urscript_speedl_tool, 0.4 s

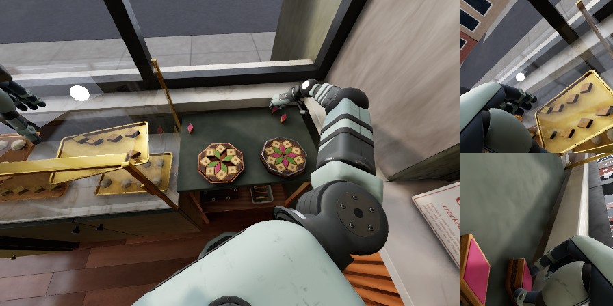R 233 597 639, 4 92 38, -100 0 10, 12, tips 13 22 104, 13 56 105, 5 36 63, -8 34 56. L -353 222 209, 0 100 0, 50 0 -87, 81, tips 13 10 103, 18 -89 104, 3 -89 105, -11 -90 102. Base. Head -30 58. Camera 615, 0 85 53, 100 0 0

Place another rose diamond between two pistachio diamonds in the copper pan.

speedl(in_tool([-0.009, 0.004, -0.031, 0.01, 0.00, 0.02]), a=5) # right
rq_move(255) # right
set_thumb([0.000, 0.002, 0.000]) # right
set_index([0.002, -0.003, -0.002]) # right
set_middle([0.000, 0.000, -0.007]) # right
set_ring([0.000, 0.000, -0.005]) # right
speedl(in_tool([0.000, 0.000, 0.000, 0.00, 0.00, 0.00]), a=5) # left
rq_move(0) # left
set_thumb([0.000, 0.000, 0.000]) # left
set_index([0.000, 0.000, 0.000]) # left
set_middle([0.000, 0.000, 0.000]) # left
set_ring([0.000, 0.000, 0.000]) # left
set_base([0.000, 0.000, 0.000])
set_head([0.00, 0.00])
